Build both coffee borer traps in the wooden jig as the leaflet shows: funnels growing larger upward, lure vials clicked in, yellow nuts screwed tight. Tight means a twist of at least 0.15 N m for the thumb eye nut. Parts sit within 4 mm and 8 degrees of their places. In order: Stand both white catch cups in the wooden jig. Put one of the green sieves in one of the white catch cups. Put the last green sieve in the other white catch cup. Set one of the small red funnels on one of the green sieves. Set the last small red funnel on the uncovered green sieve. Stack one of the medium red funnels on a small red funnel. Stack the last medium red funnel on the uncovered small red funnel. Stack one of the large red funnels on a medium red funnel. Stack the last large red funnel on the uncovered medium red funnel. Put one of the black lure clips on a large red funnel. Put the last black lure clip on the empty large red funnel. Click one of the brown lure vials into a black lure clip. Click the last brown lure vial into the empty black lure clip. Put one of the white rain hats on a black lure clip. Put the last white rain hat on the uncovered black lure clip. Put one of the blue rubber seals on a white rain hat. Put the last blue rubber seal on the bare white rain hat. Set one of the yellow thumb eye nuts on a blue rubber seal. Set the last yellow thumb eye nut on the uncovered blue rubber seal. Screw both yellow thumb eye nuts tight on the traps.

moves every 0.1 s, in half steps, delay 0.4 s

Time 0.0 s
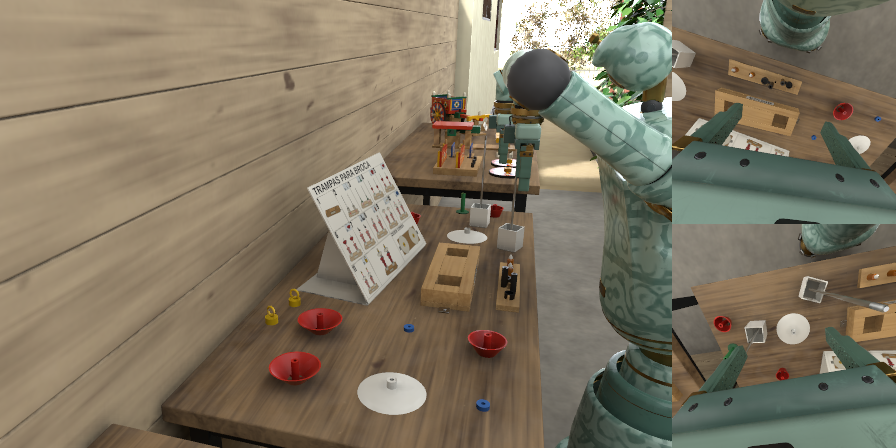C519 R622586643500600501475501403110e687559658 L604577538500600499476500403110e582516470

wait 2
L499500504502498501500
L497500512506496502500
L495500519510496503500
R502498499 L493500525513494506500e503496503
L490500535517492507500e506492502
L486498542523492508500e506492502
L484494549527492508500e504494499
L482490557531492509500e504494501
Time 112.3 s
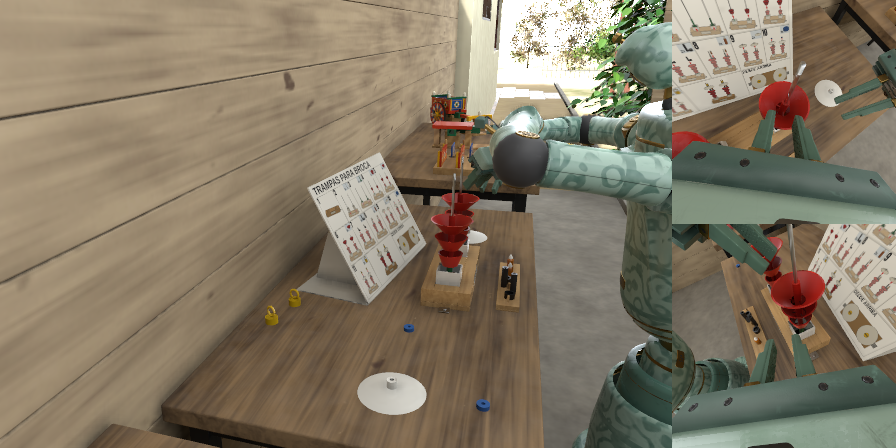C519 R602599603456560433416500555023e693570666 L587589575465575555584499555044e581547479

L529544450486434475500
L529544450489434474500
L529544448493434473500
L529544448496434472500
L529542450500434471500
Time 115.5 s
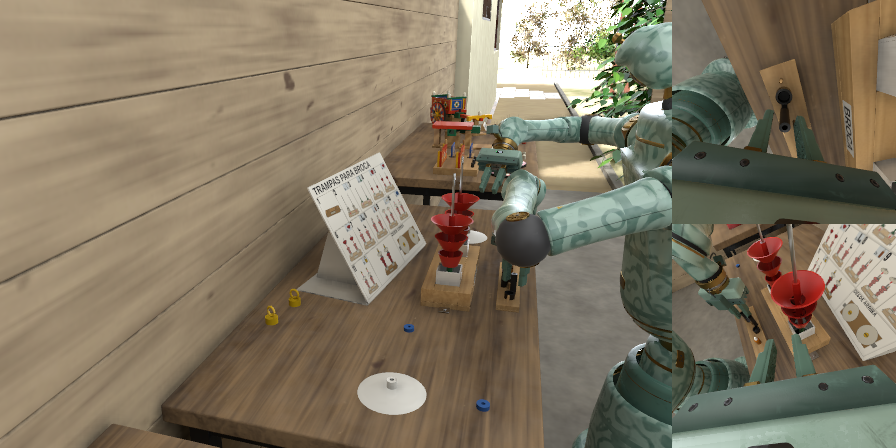C519 R602599603456560433416500555023e693570666 L605635539500600500433500574029e583583471

hold
L500476500
L499450502500502500500
L499430502501518498500
L499424504501536496500
L496422505501554496500
L495424505501564496500
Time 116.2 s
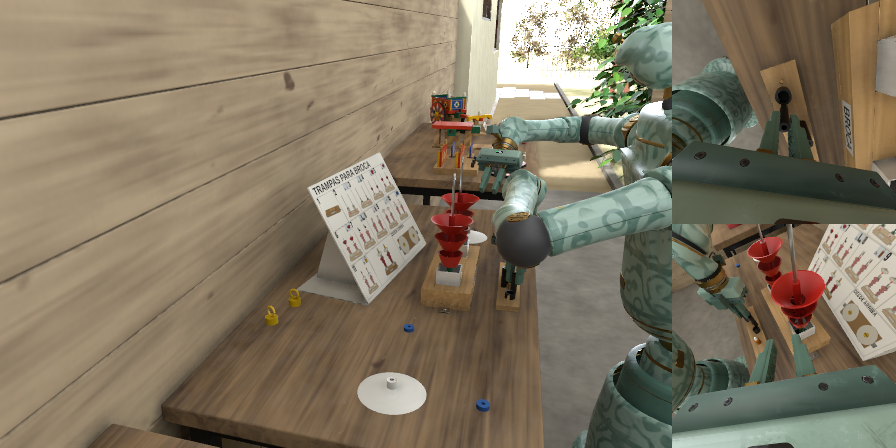C519 R602599603456560433416500555023e693570666 L605632539499600500433499574013e582580471

L493424504501568496500
L489426501501570496500
L487428501501572498500
L486430498501570498500
L484434498501570498500
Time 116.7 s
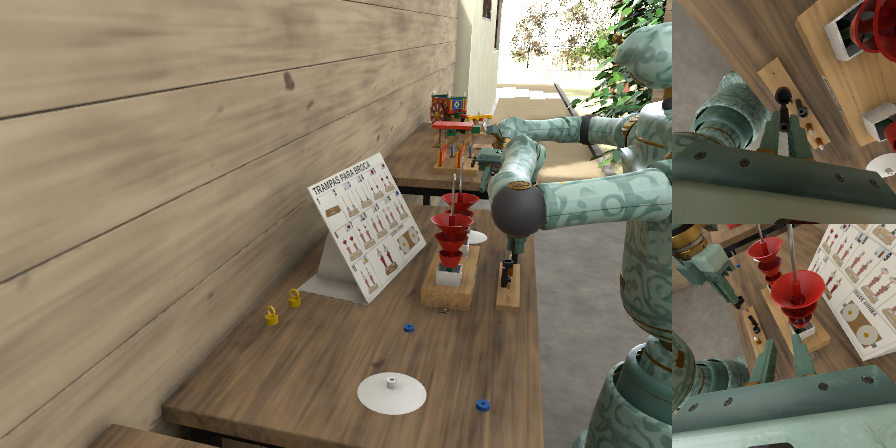C519 R602599603456560433416500555023e693570666 L604613540503600501469500595013e580565472

R503500497501500498521 L480434496500570500500
R512506479510496493500 L476438495499570502500
R521514454522494488500 L474440495499570502500
R524522424533496480500 L471442492501572502500
R521528404538500475500 L467444491501570502500
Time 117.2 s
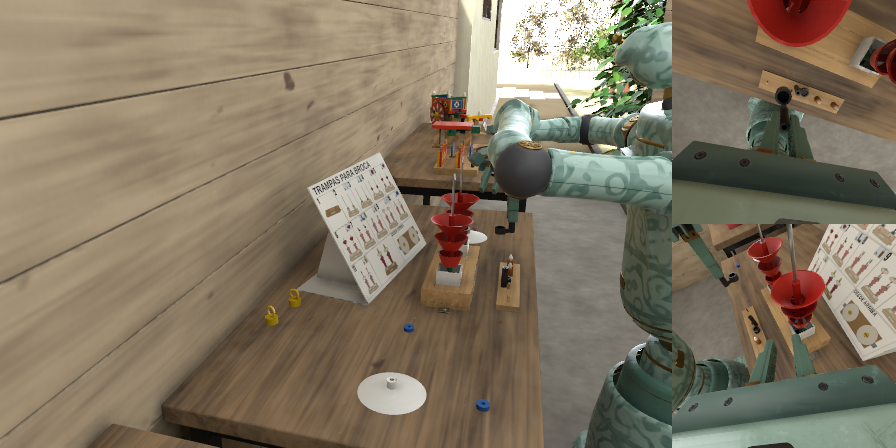C519 R602599603456560433416500555023e693570666 L600595540505600499532500595013e581548471

R514534398540504476500 L463448492501570502500
R509536396538508477500 L462452493501570502500
R502538397531510480500 L462454495503570503500
R496542397525512484500 L462456495504570501500
R489548399518516487500 L461458497504570501500
